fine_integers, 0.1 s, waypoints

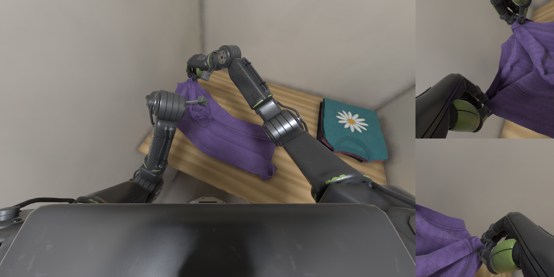R 653 65 230, 25 24 -94, 52 79 33, 0, tips 16 45 121, 20 60 126, 4 56 125, -13 52 122, -27 54 109. L 444 166 231, 11 27 -96, -91 -35 -20, 0, tips 18 -51 120, 20 -63 127, 3 -51 123, -13 -50 122, -28 -52 110. Base. Head 0 60. Camera 91 0 647, 50 0 -87, 0 -100 0
65311,6522,23001,8653,28077,4509,0,1625,4542,12129,1996,6009,12575,391,5622,12476,-1261,5233,12189,-2711,5373,10940,44445,16635,23129,-23666,15877,868,0,1843,-5119,11993,2037,-6265,12723,334,-5065,12280,-1277,-4967,12181,-2759,-5166,10957,0,0,0,-7,10457

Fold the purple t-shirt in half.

65674,6852,25838,8472,27929,5627,71,1825,6142,11429,1970,4380,11956,467,5103,12241,-1262,5226,12190,-2727,5503,10942,44812,16930,26064,-23256,15897,981,0,2136,-7988,10016,1958,-3118,11312,443,-4382,11907,-1278,-4961,12181,-2748,-5304,10958,-26,27,7,-31,10453
